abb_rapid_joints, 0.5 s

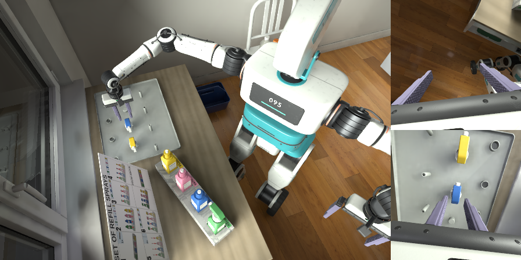R joints 103 79 -118 69 -82 76 110, 407 -620 110, 0 0 -100, 85 -52 0, 44. L joints 121 94 -103 126 -80 106 -147, 300 410 253, 0 0 -100, 0 -100 0, 128. Torso joints 345. Base. Camera 779 185 1168, -42 -37 -83, -64 76 -2
T_ROB_R: MoveAbsJ [102.6,79.3,-117.9,69.4,-82.2,76.3,109.9], vmax, fine, tool0;
T_ROB_R: g_MoveTo 43.9;
T_ROB_L: MoveAbsJ [121.4,94.2,-102.6,126.0,-80.5,106.4,-146.6], vmax, fine, tool0;
T_ROB_L: g_MoveTo 128.0;
Set_torso [345.0];
Set_base [0.0,0.0,0.0];

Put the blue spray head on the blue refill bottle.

T_ROB_R: MoveAbsJ [95.4,77.2,-119.1,67.1,-79.0,68.3,108.8], vmax, fine, tool0;
